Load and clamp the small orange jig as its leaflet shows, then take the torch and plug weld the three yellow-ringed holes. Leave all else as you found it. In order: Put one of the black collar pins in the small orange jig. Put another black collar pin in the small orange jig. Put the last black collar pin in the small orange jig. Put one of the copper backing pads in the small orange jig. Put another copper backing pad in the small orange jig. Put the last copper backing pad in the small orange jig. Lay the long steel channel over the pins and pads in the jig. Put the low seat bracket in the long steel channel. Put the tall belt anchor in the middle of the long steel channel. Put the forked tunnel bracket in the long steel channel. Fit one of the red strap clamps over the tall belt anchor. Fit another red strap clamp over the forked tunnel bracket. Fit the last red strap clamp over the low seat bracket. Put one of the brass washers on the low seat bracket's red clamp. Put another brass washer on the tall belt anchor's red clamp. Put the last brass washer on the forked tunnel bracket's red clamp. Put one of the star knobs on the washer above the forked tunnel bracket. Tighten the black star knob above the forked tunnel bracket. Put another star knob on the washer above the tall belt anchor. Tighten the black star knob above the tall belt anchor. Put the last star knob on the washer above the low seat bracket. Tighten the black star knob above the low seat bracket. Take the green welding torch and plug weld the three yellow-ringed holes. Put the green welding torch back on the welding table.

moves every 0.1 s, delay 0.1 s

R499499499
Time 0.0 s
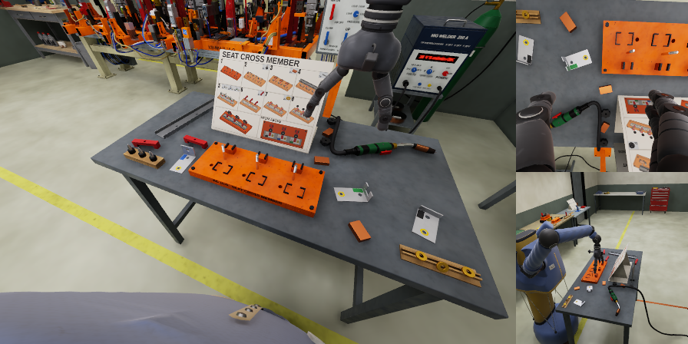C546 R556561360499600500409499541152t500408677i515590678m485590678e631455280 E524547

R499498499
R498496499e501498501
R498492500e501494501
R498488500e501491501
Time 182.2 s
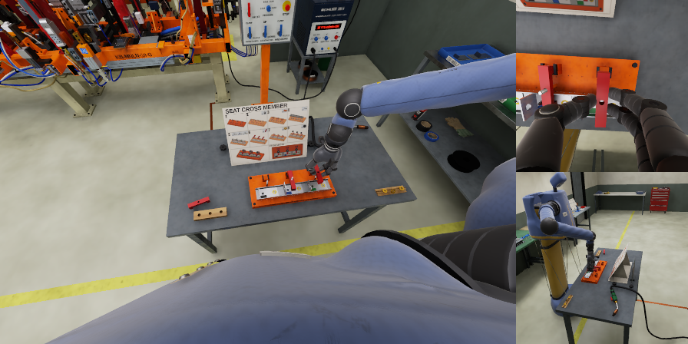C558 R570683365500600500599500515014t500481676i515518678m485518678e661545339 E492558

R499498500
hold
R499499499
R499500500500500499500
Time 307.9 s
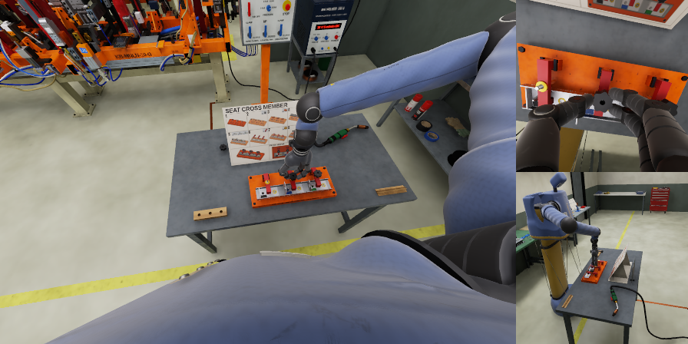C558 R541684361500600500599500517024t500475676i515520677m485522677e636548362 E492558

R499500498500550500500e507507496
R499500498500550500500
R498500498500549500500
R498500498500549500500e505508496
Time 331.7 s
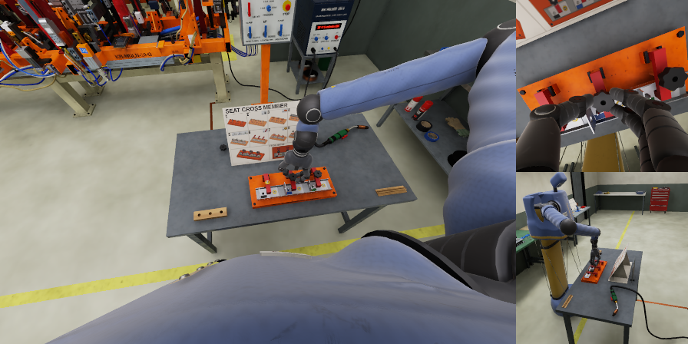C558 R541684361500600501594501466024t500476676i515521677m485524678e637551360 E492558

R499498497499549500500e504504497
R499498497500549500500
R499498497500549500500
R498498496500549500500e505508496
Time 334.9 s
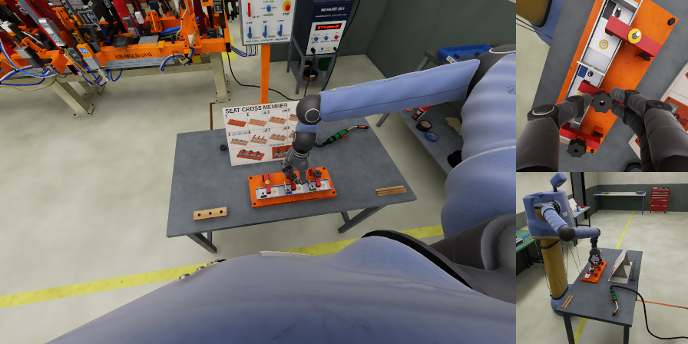C558 R541685360500600500441500581032t500471677i515524678m485528679e641563357 E492558

R500499499500450500500m500501500
R500499499500450500500
R499499499500451500500e502494500
R499498500500451500500
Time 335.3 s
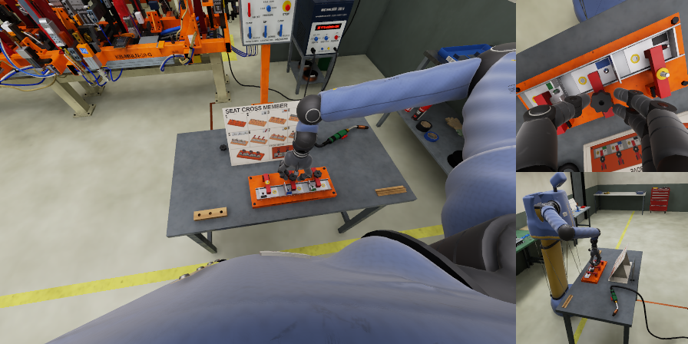C558 R541685360500600500402500521038t500469676i515529678m485530678e641562357 E492558

R499498500501450500500
R500499499501450500500e502497498
R500499499500451500500
R499498499500451500500e500494500
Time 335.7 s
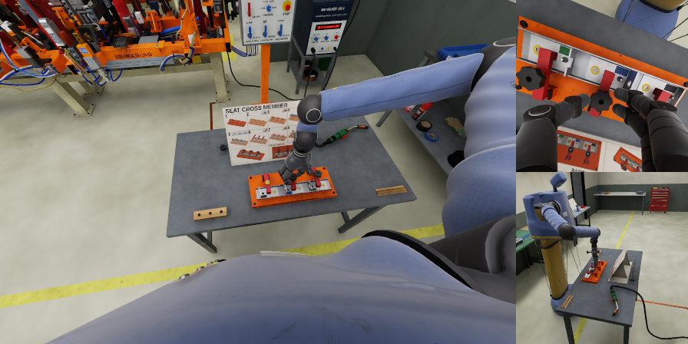C558 R541685360500600500413500451038t500468676i515529678m485530678e640559358 E492558

R499499499500450500500
R499499499501450500500
R499499499501450500500e501494500
R499498499500450500500
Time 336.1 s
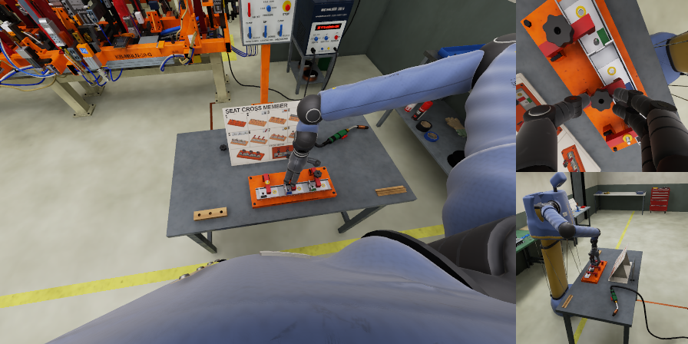C558 R541685360499600500467500406038t500468676i515529678m485530678e640557359 E492558

R499498500500450499500
R499499499500451500500
R499499499500451500500e500495500
R499498499501450500500
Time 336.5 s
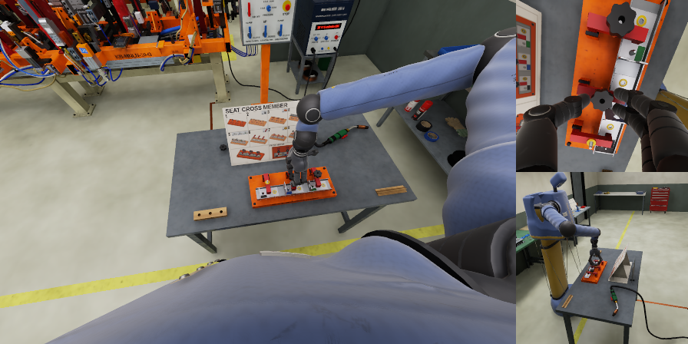C558 R541685360500600500538500407038t500468676i515529678m485530678e638555360 E492558

R498498499501450500500
R499499498500450500500e501494500
R499499499500451500500
R499498499500451500500
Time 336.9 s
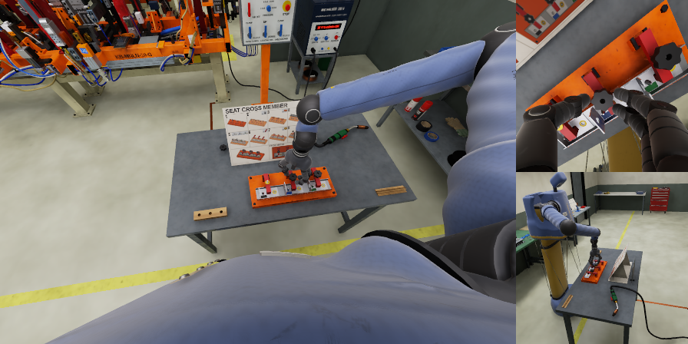C558 R541685360500600500590500456038t500468676i515529678m485530678e637553361 E492558

R499499498500450500500e501495500
R499498498500450500500
R499498499500450500500
R499498499500451500500e500494501
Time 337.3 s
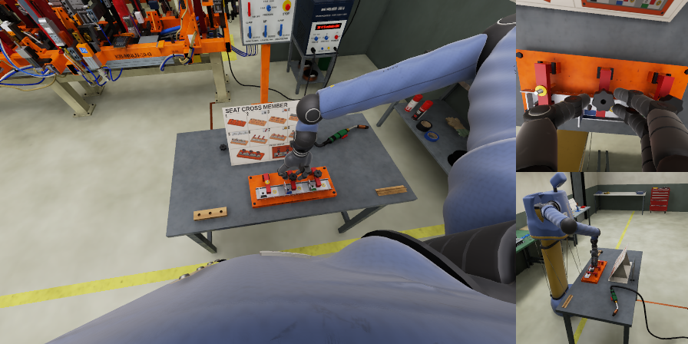C558 R541684360500600500596500527038t500468676i515529678m485530678e636549361 E492558

R499499498500450500500
R499499499500450500500
R499499499500455500500e500495500
R499499499500473500500
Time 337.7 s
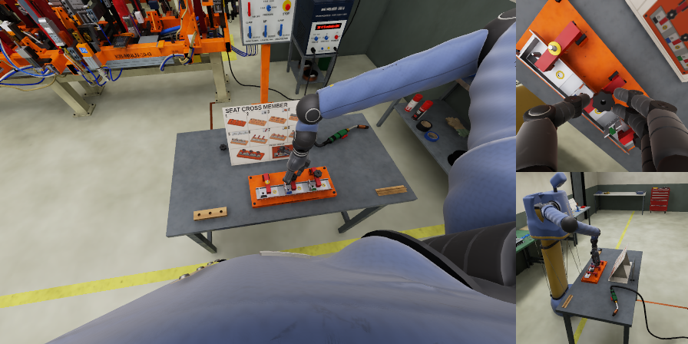C558 R541684360500600500554500584038t500468676i515529678m485530678e635547362 E492558

R499498498501490500500
R499499498
hold
R499499499500501500500t500504501i500496501m500495500
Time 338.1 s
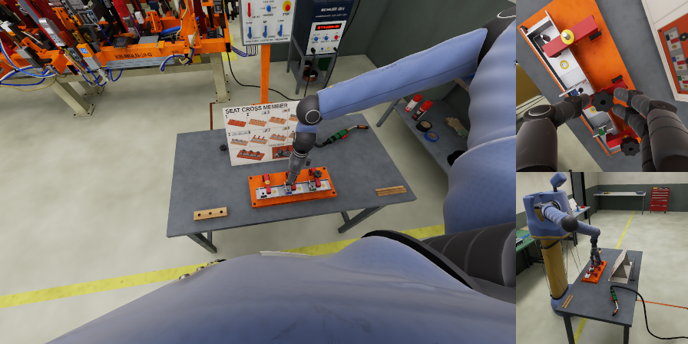C558 R541685360500600501540500592038t500468676i515529678m485530678e634546363 E492558

R499499499500502500500
R499498499500503500500t500504500i500496500m500494500
R499498499500504500500t500505500i500494500m500494500
R499499499500508500500t500506500i500494500m500499500
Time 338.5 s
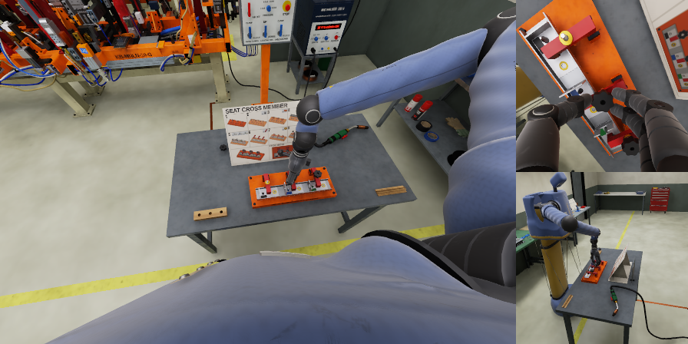C558 R541685360500600500543500590030t500472677i515525678m485525679e634547362 E492558

R499499498500515500500t500501500
R499499499500523500500t500502499i500499499m500497499
R499499499500534500500t500509497i500493497m500489497e504504498
R500499499500544500500t500517494i500488495m500484495
